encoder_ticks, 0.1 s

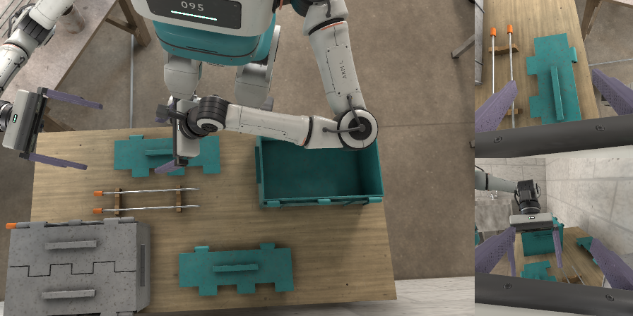R joints 21 44 -2 96 -50 86 -56, 433 -187 269, 2 100 -7, 99 -3 -16, 128. L joints 75 30 -84 119 -110 61 13, 385 -62 119, 14 -56 -82, -97 -24 0, 128. Torso joints 314. Base. Camera 613 185 1074, -24 -4 -97, -20 98 0
2290,2551,2030,3138,1478,3022,1407,128,2901,2391,1098,3406,801,2742,2201,128,314,0,0,2048

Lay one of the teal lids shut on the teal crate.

2290,2551,2030,3137,1478,3022,1407,128,2883,2387,1087,3396,781,2730,2197,88,314,0,0,2048
